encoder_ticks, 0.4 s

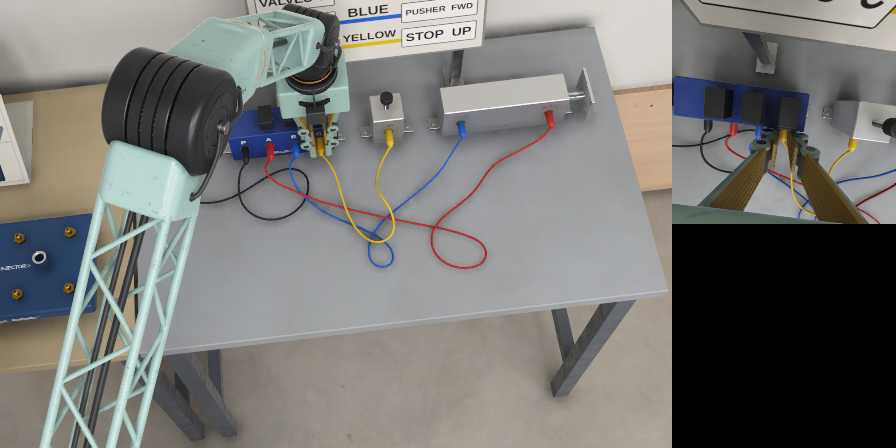R joints 26 51 86 0 43 -26, 824 -395 913, 0 0 -100, 0 -100 0, 15. Torso joints 161. Camera -59 -397 2426, 43 -1 -90, -11 -99 -4
2348,2626,3030,2047,2533,1750,15,161

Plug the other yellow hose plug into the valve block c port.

2349,2624,3030,2047,2536,1748,30,161
